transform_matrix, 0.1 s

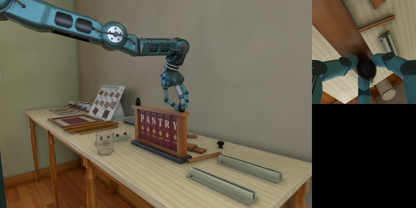R 608 302 239, 31 0 -95, 92 -24 30, 22, tips 0 -18 152, 19 11 153, -16 9 152. Base. Camera 600 -591 364, -11 99 -13, 99 11 -2
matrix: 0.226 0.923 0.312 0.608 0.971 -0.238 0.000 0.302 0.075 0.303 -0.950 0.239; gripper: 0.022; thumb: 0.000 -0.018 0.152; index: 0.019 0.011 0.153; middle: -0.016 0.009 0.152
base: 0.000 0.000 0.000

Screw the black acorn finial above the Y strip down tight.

matrix: 0.697 0.678 0.231 0.610 0.711 -0.695 -0.105 0.306 0.089 0.238 -0.967 0.240; gripper: 0.008; thumb: 0.000 -0.004 0.146; index: 0.000 -0.001 0.142; middle: 0.000 -0.001 0.142
